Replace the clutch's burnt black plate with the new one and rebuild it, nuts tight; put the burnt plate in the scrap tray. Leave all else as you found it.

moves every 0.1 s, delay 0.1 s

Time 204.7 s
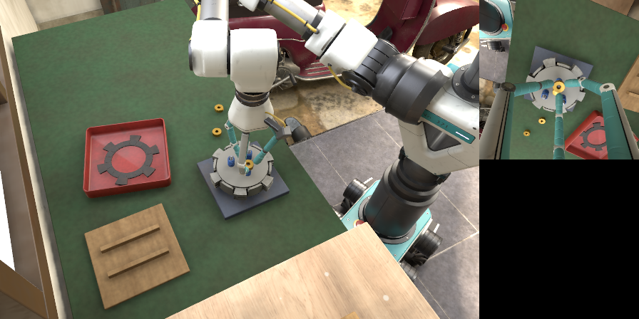C555 R508671368500600500406500466025t500481699i516510699m484509699e500609456

R502505500500425500500
R501504500500429500500
R501502500500449500500
R501501500500472500500t500503500i498499500m502499500
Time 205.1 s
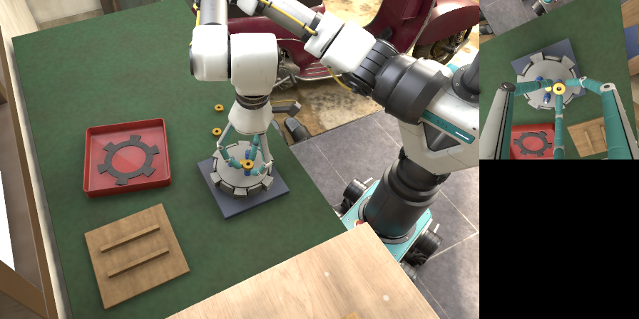C555 R507674368500600500471500404028t500479700i518510699m482510699e498612456

R502499500500489500500t500505500i496498500m504498500
R502499500500496500500t500505500
Rt500505500i496498500m503498500
Rt500500499i496497500m499500500
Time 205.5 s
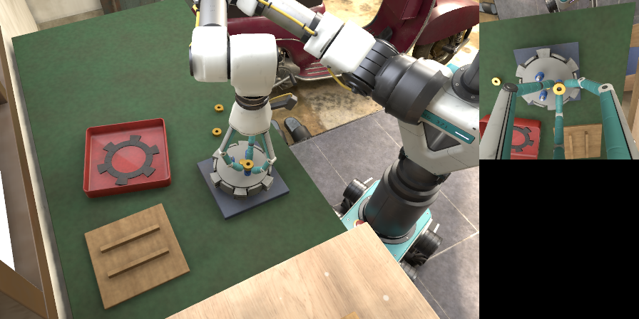C555 R508674369500600500481500402021t500484700i515509700m485509699e498613456

Rt500507497i492495497m508495497
Rt500514495i484490493m517490493
Rm518490493
Rm516491494
R501498499500501500500t500520493i476486489m524486490
R501498499500502500500t500524491i471483486m529483486
R501498500500512500500t500525490i469482485m531482485e499504500
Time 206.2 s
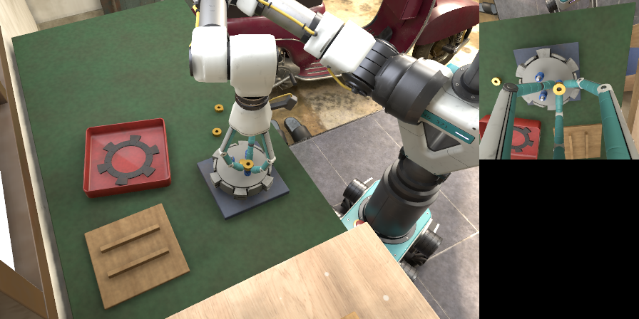C555 R508674368500600500480500402017t500485699i513508699m487508699e498613456

R502498500500529500500t500526490i468482484
R502498500500543500500t500526489i467482483m531481484
R502498499500550500500t500527489i466482482m531480483
R502498499500552501500i465481482m532479483e501499502
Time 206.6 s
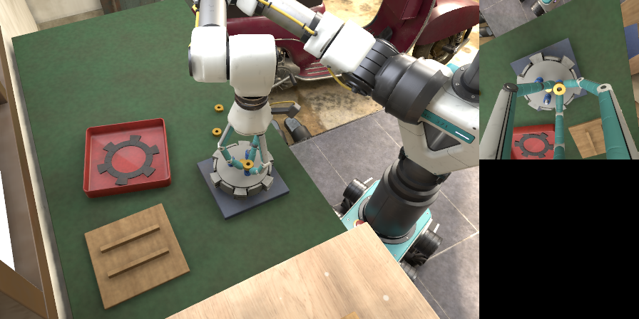C555 R508674369501600500442500419017t500486698i513507699m487508698e498612456

R501498499500553501500t500528489m533479483
R501498500500554500500t500530487i463479480m536478480
R501498500500554500500t500532486i460478478m539477478
R501498500500554500500
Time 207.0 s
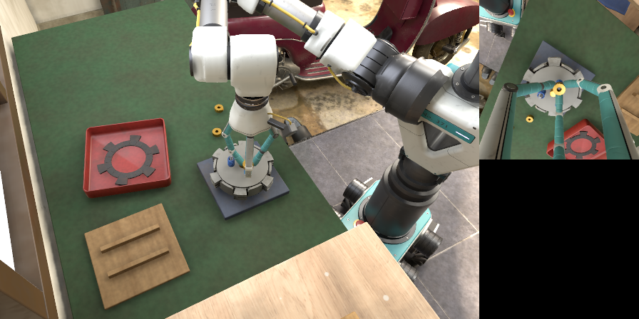C555 R508674369500600500405500469017t500486698i513507699m487508698e499610456

R501498499500553500500i460478477
R501498499500553500500m538476478e501500502
R501498500500553500500
R501498500500550500500
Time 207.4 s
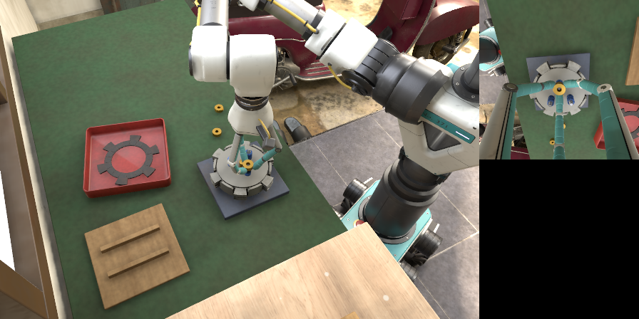C555 R508674368501600500405500531016t500486698i513507699m488508698e500609457

R501498500500545501500
R501498500500540501500
R501498500500537500500
R501498500500535500500i459480477m537474478
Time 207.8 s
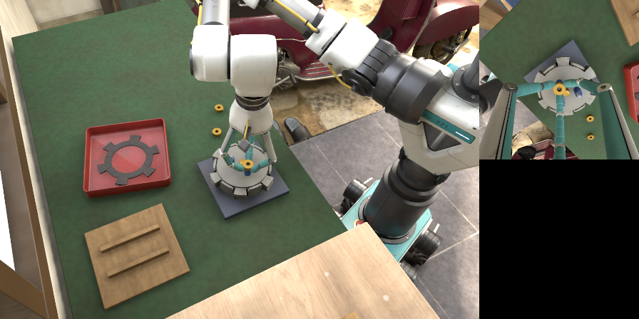C555 R508674368500600500432500573016t500486698i514506699m488509698e501607457

R501498500500535500500
R501497500500535500500i457481477m536473478e501500501
R501498500500536500500
R501498500500536500500
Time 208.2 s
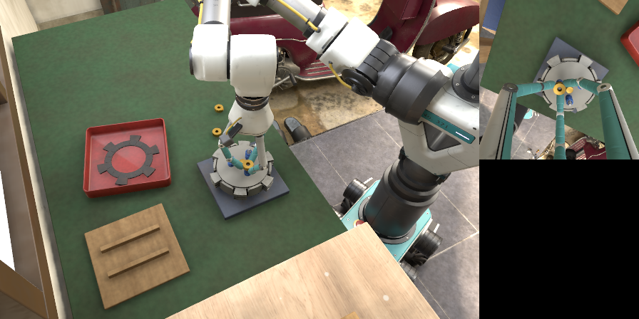C555 R508674368500600500467500594017t500486698i514506699m489509698e502606457

R501497500500535500500i457482477m536472478
R501497500500533500500
R501498500500528500500i456483477m535471478
R501498500501522501500
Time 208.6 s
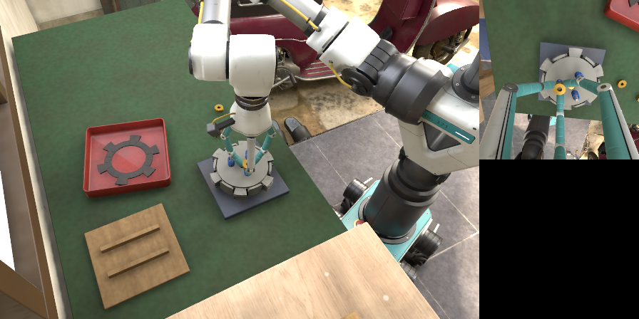C555 R508674368501600500506500600017t500486698i514506699m489509698e503604457

R501498500501515501500
R501497500500510500500e499503500
R501497500500508500500t500531487i456483477m535470478
R501498501500508500500
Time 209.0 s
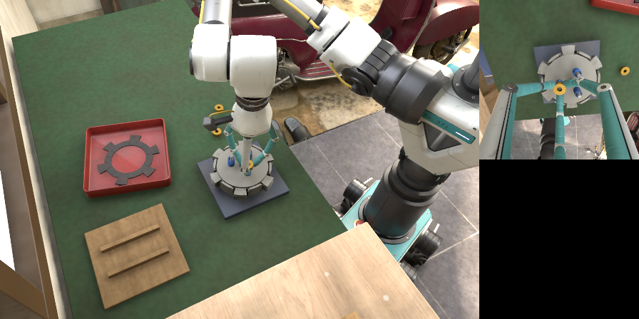C555 R508674368500600500520500598017t500486698i514507699m488509698e503603457

R501498500500508500500
R501498500500507500500
R501497500500507500500
R501497500500507500500i456484477m535469478
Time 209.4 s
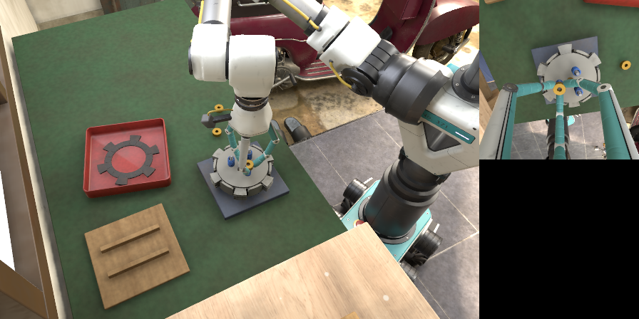C555 R508674368500600500527500596017t500486698i513507699m488509698e503603457

R502498500500508501500
R502498500500508501500
R502497500500507500500
R501497500500507500500
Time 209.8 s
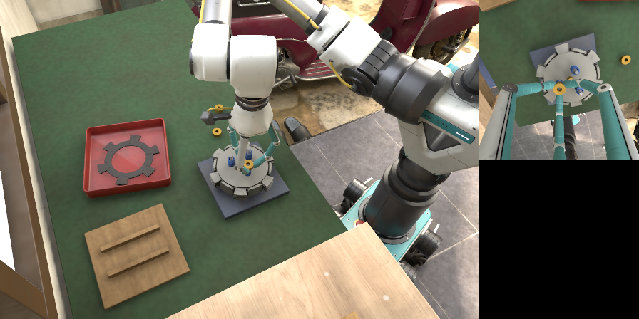C555 R508674368500600500536500593017t500486698i513507699m488508698e503602457

R501498500500508500500
R502498500500508500500
R502498500500508500500
R501497500500507500500i455484476m535469477
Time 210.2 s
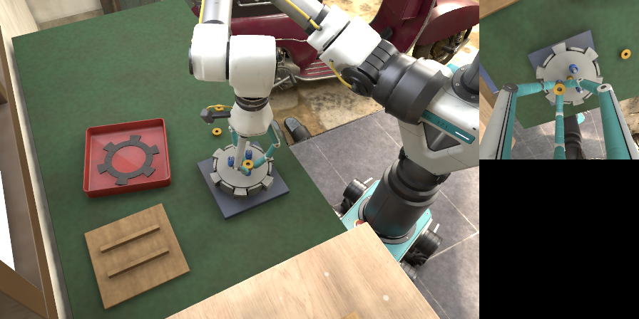C555 R508674368500600500544500590017t500486698i513507699m488508698e504602457

R501497500500507500500
R502497500500508501500
R502498500500508501500
R502498500500508500500
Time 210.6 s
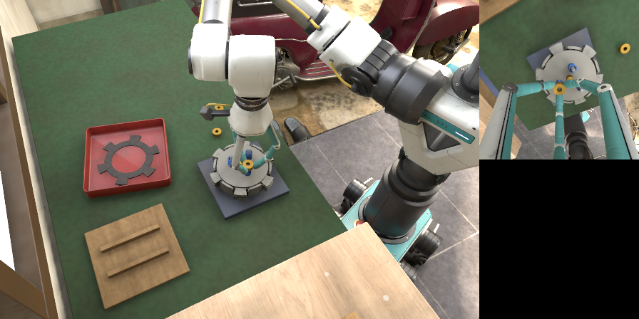C555 R508674368500600500550500586017t500486698i513507699m488508698e504601457

R501497500500508500500
R501497500500508500500
R502497500500508500500
R502498500500510500500e498504502
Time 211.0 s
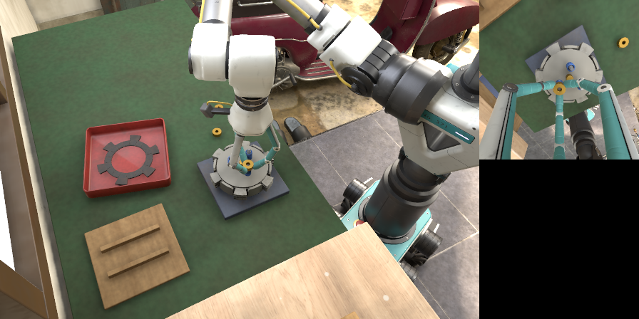C555 R508674368500600500558500581017t500486698i513507699m488508698e504601457

R502498500500514500500
R502497500500518500500
R502497500500521500500t500530487i455485476m535468477
R502497500500522500500
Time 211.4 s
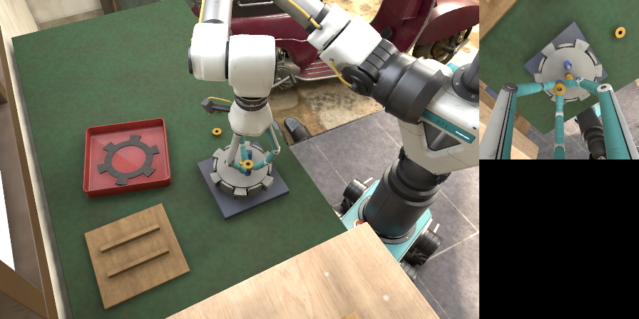C555 R508674368501600500572499569017t500486698i513507699m488508698e505600457

R502497500500522501500
R502497500500521501500
R502497500500521500500
R502498500500519500500
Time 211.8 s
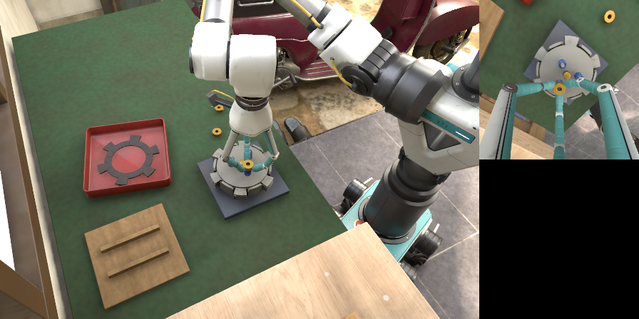C555 R508674368500600500585500552017t500486698i513507699m488508698e505599457

R502499500500495500500
hold
hold
hold
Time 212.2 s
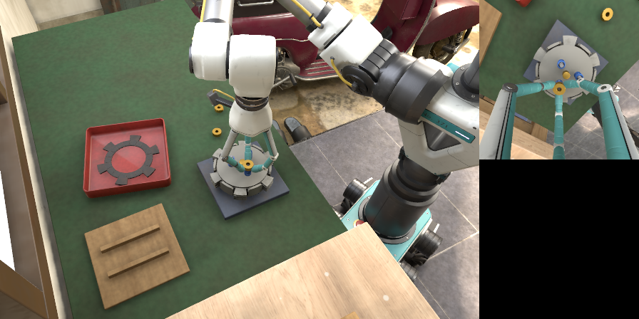C555 R508674368500600500585500553017t500486698i512508698m487507698e506598457

hold
Rt500519493i472489488m523481488
Rt500503499i495498499m504497499
Rt500499500i501500500m499500500
Rt500499500i501501500m499500500
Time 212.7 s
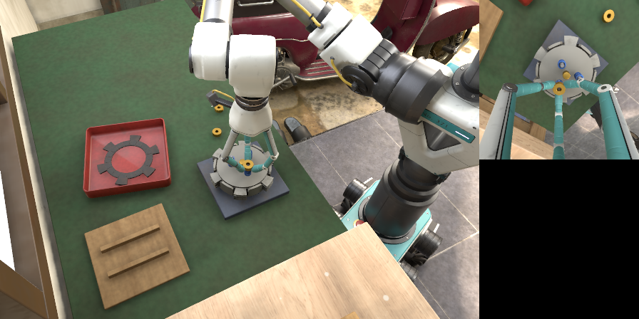C555 R508674368500600500584500554018t500485698i513508699m486507699e506598457

Rt500499500i500502500m498500500
Rt500498500i501502500m498501500
Rm498501500
R501498500
R501494500t500499500i501501500m499501500
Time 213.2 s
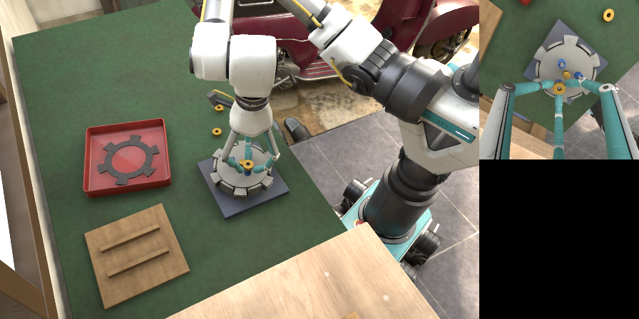C555 R508674368500600500585500553025t500481699i516510699m483509699e506598457

R501483500500498501500t500498500i502500500m499501500
R500475503500492501500t500496500i504501500m497503500
R496475511500480501500t500496501i504501500m497503500
R490481526500465500500
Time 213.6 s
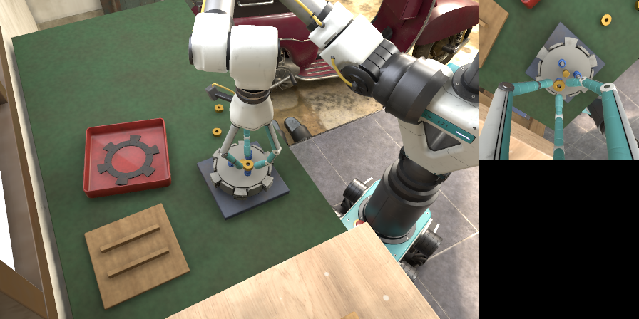C555 R507668370499600500579500561032t500477699i519511699m481511699e507598459

R481489545500449500500e495555538
R474495560500438500500
R470499567501433500500
R473501562501437500500
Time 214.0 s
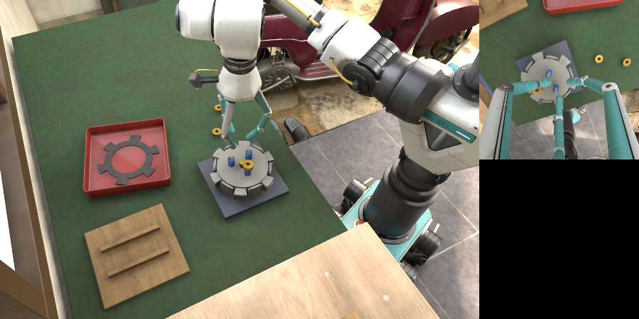C555 R499665387500600499525501597035t500476700i521512699m480512699e506619473

R482501544501453501500
R491502525501471501500
R496502512502483501500
R498502508502487501500
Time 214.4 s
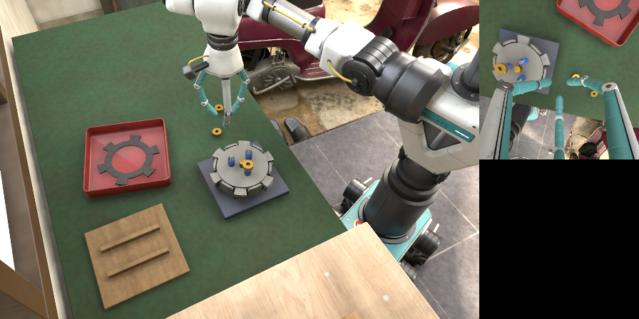C555 R494667399500600499481501598035t500476700i521512699m480512699e507634478

R498502507501489500500
R498502507500489500500
R498502508500488500500e511495511
R497502508500488501500e513491512
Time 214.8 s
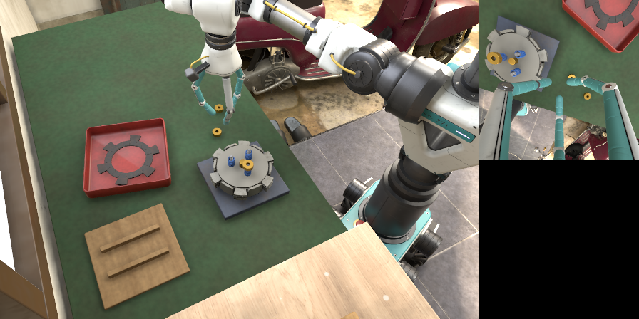C555 R493668402500600500469500595035t500476700i521512699m480512699e509634480

R498502509500488501500e516487514
R498502508500488500500e516486514
R498503507500489500500e516485513
R497502507500489500500e516483512
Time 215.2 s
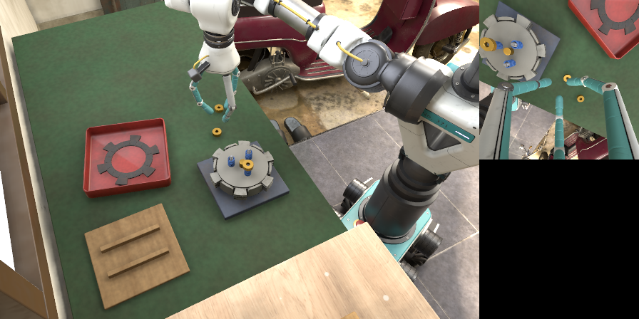C555 R492669405500600500455500589035t500476700i521512699m480512699e514630484

R497507509500483500500e519483514
R495522513500464500500e525482517
R494537515500449500500
R495544512500447500500
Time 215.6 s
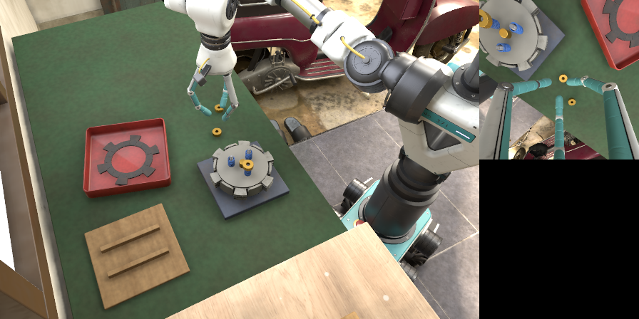C555 R490676409500600500427500568035t500476700i521512699m480512699e521624490

R498539507500456500500
R500525503500473500500
hold
hold
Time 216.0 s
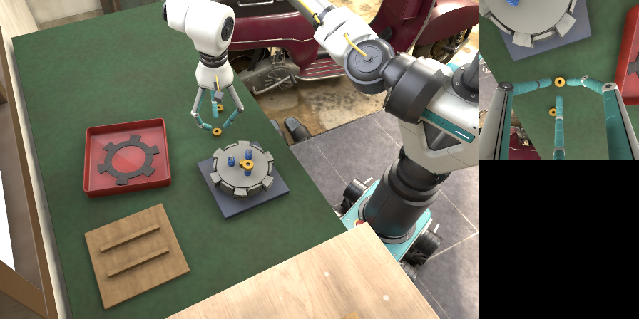C555 R489687411500600500406500535035t500476700i521512699m480512699e525623492

hold
hold
R501509499
R501518499
R501524500
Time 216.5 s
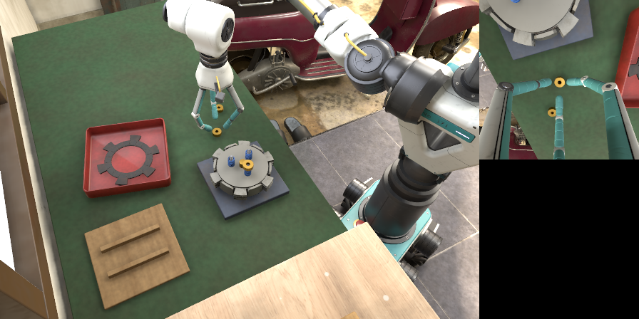C555 R489688411500600500406500534035t500476700i521512699m480512699e525623492

R501521500
R501513500
hold
hold
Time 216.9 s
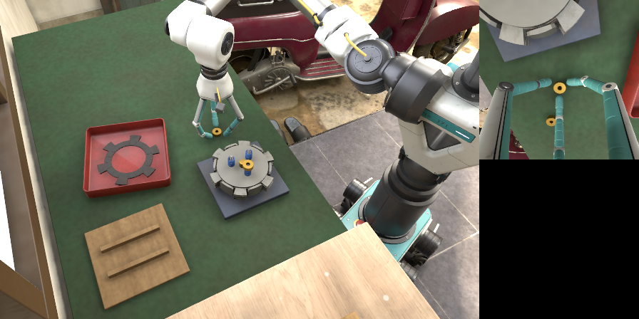C555 R489695411500600500406500534035t500476700i521512699m480512699e525623492

Rt500503500i498499500m501499500
Rt500509500i493496500m506496500
Rt500503500i499499500m501499500
Rt500506498i493496498m507496498
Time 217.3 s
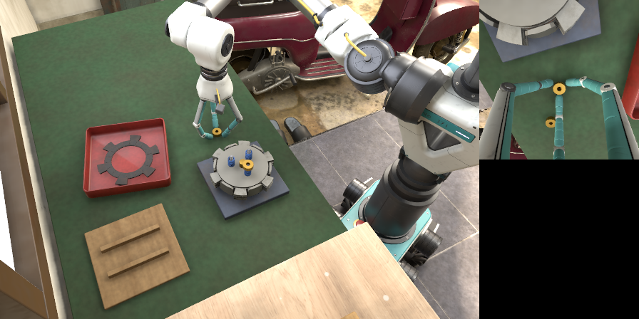C555 R489696411500600500406500534024t500483700i516509699m483510699e525623492

Rt500512496i484491495m516491495
Rt500520493i476486490m524486491
Ri477487491m523487491
hold
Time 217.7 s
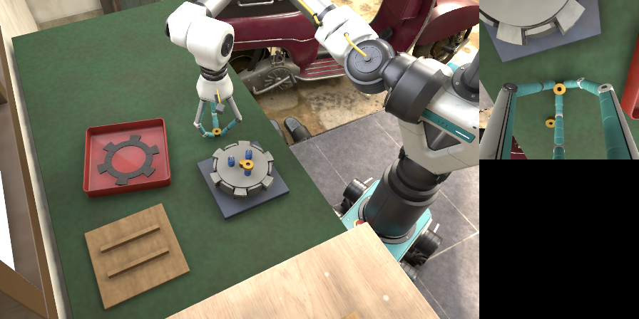C555 R489696411500600500406500534018t500486698i513508698m486508698e525623492

hold
R501485500500492501500i478486490
R502470499500482501500
R503450498500469500500e492509497
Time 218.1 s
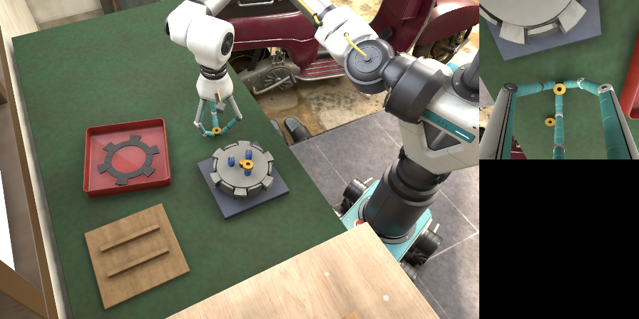C555 R489692411499600500404499527018t500486698i513508698m486508698e525623492

R504440496500461500500e486510492
R505449494500465500500e485507490
R507466492500474500500e487504490
R508480491501482500500e487506491
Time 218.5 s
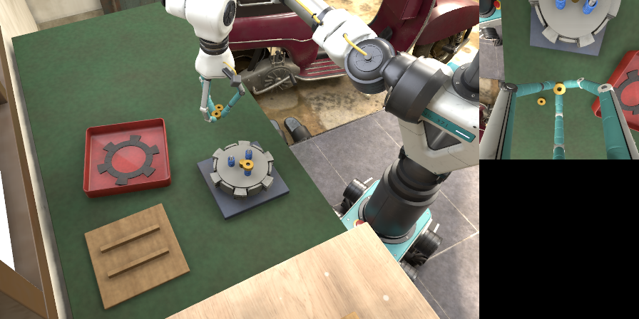C555 R490675409499600500401499487018t500486698i513508698m486508698e521626490

R507486491501485500500e486510491
R507487490500486500500
R507487490500486500500
R508487490500486500500
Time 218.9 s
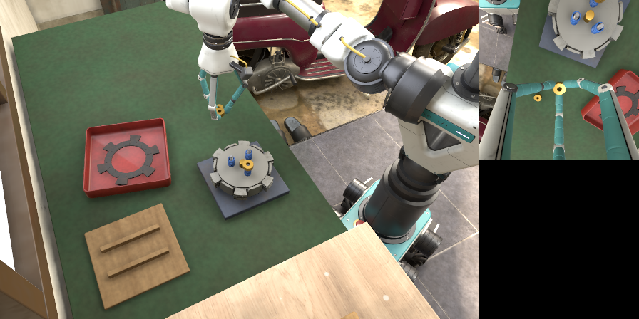C555 R492671406499600500405499469018t500486698i513508698m486508698e515630486

R507487490500487500500e482516484
R508488490500487500500e487508488
R509491489500487500500
R510494486501487500500e501478498
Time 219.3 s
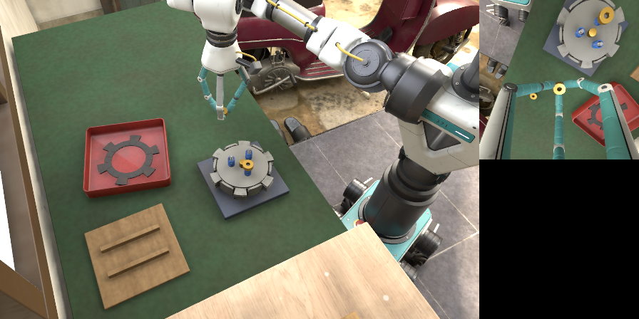C555 R494667403499600500411499454018t500486698i513508698m486508698e510634481

R511495484501488500500e505468499
R511496483500488500500e506468498
R511497484500488499500e504475497
R511497484499488500500
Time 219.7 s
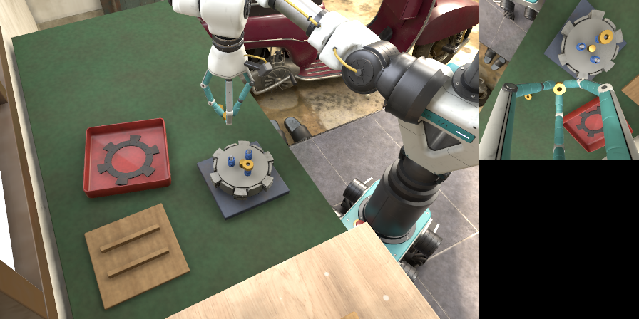C555 R497666398499600501418500443018t500486698i513508698m486508698e512623481

R511497484499488500500
R512497484499488500500
R517497475500481500500
R526498461500471500500
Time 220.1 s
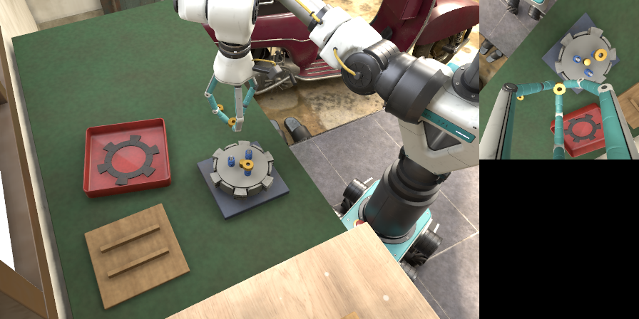C555 R501666392500600500429500430018t500486698i513508698m486508698e514611478

R528505459500466500500
R523513468500469500500
R513513483499478499500
R506508493
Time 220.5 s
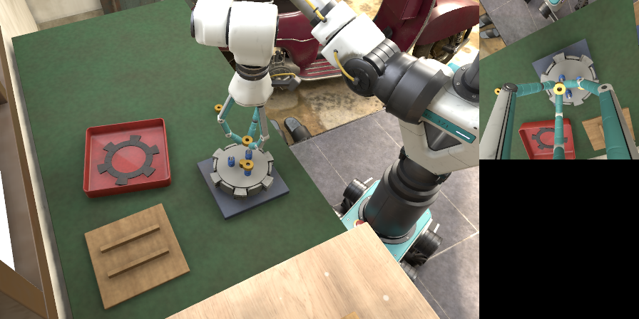C555 R508669380499600501458501409018t500486698i513508698m486508698e512600468

hold
hold
hold
R502502501500497500500
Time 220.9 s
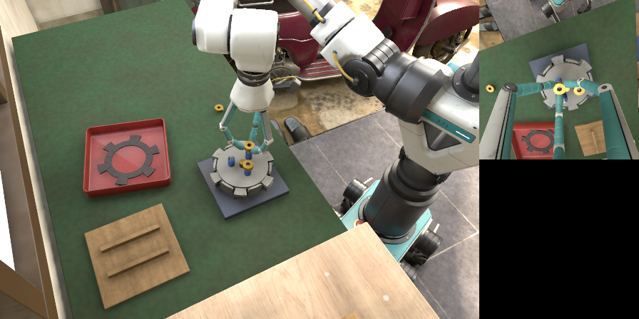C555 R509670379500600500462500408018t500486698i513508698m486508698e512600468

R502504502500494501500
R502506502
R501505501
R502503500500499500500
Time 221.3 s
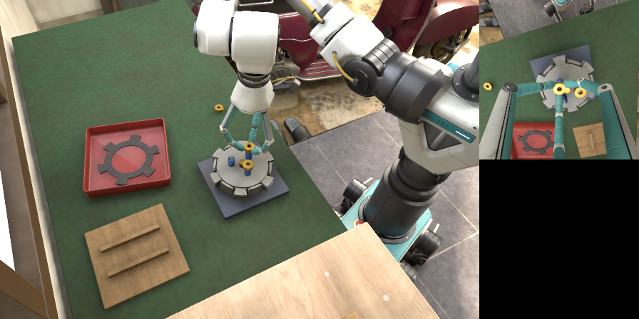C555 R509672380499600500467500406018t500486698i513508698m486508698e511602469

Rt500515495m523488490
hold
hold
R502499499500525500500
R502499499500550500500
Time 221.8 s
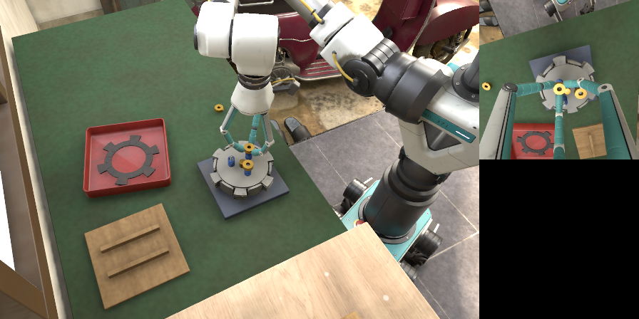C555 R509673380500600500466500406018t500486698i513508698m486508698e511602469

R502499499500568500500
R502499498500573500500e514479500
R502499498500575500500
R502499498500575500500
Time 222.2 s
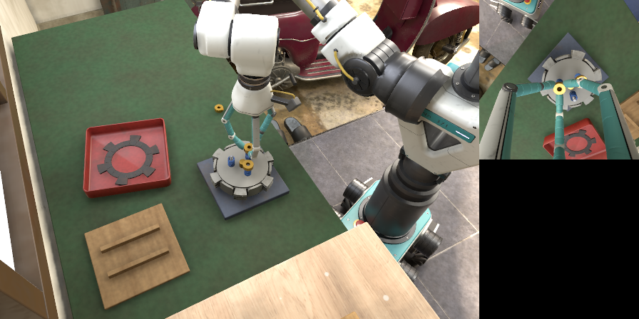C555 R509673380500600500410500456018t500486698i514507698m487509698e516594468

R501499498500575501500
R501499498499575501500e523470494
R501499498499576501500i478488490m522486490
R500499498499576501500
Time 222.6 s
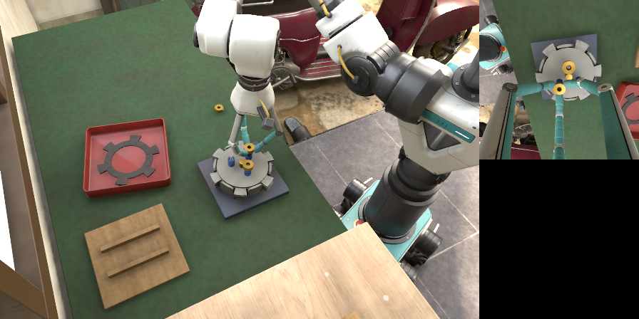C555 R509673380500600501409499542018t500486698i513507698m487509698e524583466

R500499499499576500500e519478492
R500499499499575500500e510489496
R500499499499575500500e502498499
R500499499500575500500e497504501
